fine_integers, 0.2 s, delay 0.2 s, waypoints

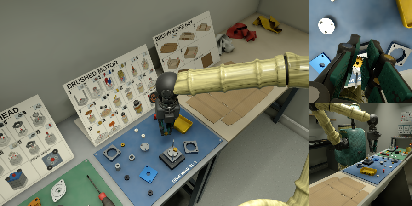R 600 -120 139, 2 0 -100, -27 -96 -1, 14. Camera 113 147 890, 61 -28 -74, -40 -92 1
59964,-12043,13878,-31077,4302,-268,1358

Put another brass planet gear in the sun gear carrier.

54174,-12797,13078,-30887,5382,-135,1069
